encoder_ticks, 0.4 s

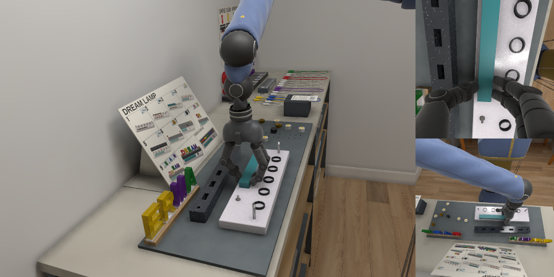R joints 103 13 -117 113 -64 4 5, 616 43 917, -3 -1 -100, -100 -3 3, 23, tips 0 -22 175, 15 23 177, -15 23 177. Torso joints 752. Base. Camera 373 836 1392, 37 -84 -39, -92 -37 -9
3223,2202,715,3333,1322,2098,2106,23,0,-22,175,15,23,177,-15,23,177,752,0,0,2048

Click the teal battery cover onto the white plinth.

3229,2203,716,3340,1321,2097,2112,8,0,8,160,15,-4,166,-15,-2,167,752,0,0,2048
